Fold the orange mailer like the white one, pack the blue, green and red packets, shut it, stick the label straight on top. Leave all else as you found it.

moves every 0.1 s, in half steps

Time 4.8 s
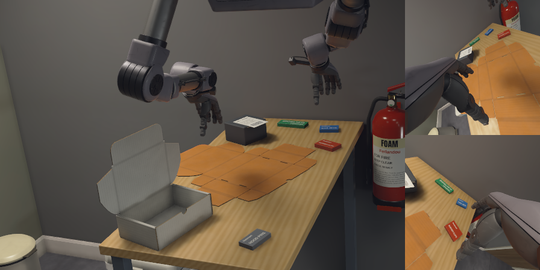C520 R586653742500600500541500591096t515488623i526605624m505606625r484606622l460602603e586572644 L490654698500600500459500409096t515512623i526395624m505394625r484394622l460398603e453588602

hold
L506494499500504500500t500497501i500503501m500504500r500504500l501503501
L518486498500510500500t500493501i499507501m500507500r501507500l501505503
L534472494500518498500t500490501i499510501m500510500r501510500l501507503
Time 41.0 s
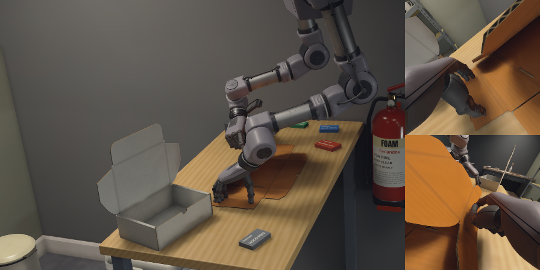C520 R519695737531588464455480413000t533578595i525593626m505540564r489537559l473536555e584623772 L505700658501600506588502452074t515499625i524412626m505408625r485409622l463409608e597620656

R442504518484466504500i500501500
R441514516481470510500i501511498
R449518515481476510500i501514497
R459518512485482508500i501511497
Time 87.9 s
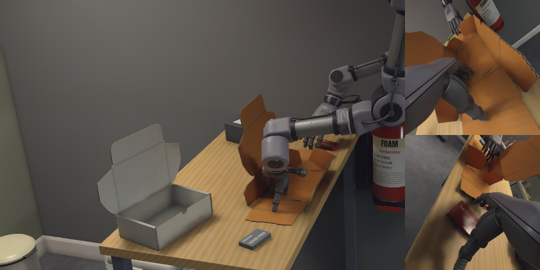C520 R589700754490598515434504425096t515469611i527618616m505624614r482624610l457618590e674614740 L535700650482598508471503404091t513507624i525400625m505402625r484400622l462404606e608624614

R489476475480496518500
R487478469480496516500i501508495m500501499
R484486459485496512500i501511493
R481496454494498503500i502515492m500503498
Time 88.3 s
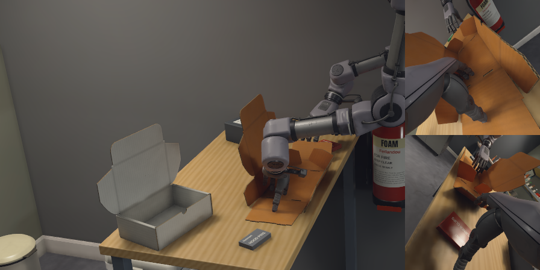C520 R586695748479598502436488424096t515469611i528622613m505623614r482624610l457618590e676612744 L535700650483598509471503404092t513508624i525401625m505402625r484400622l462404606e607623613

R487508457505500493500i501512493m500504499
R493514473513502489500
R498514484511502491500i500498502
Ri500496503
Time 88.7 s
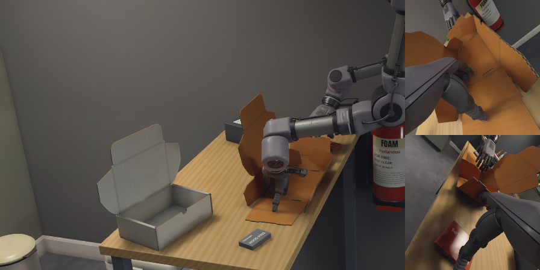C520 R584698743484598508435496424096t515469611i528627610m505625613r482624610l457618590e674616734 L535700650482598508471502404091t513507624i525399625m505402625r484400622l462404606e607624614

Ri499496503
R502500502502500500500
hold
R504500500i500499500m500499500
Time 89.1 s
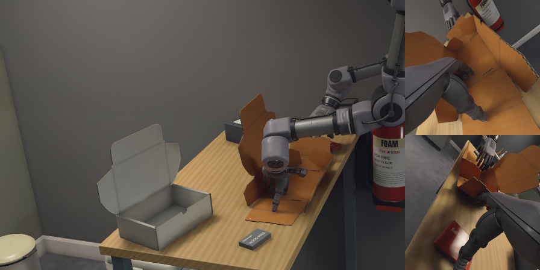C520 R584698743484598509435496424096t515469611i528624613m505625613r482624610l457618590e673616734 L535700650482598508471503404091t513507624i525399625m505402625r484400622l462404606e607624614

R516500500502502498500
R534500498502504498500
R559502484502504498500
R577502466502504496500
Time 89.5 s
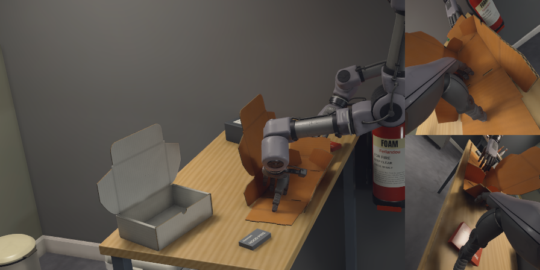C520 R592698741486599510433498426096t515469611i528623612m505624613r482624610l457618590e679614733 L535700650482598508471503404092t513507624i525399625m505402625r484400622l462404606e607624614

R581504445498504496500
R577504430494502499500
R574506422494498499500
R570506422494498499500
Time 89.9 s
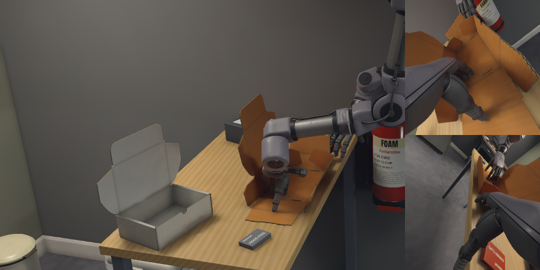C520 R608699725488599507432496427096t515469611i528623612m505624613r482623610l457618591e692609722 L535700650482598508471503404092t513507624i525399625m505402625r484400622l462404606e607624614

R564506421490498501500
R558508416488498503500l500501499
R529510411486498505500
R498514408483498508500
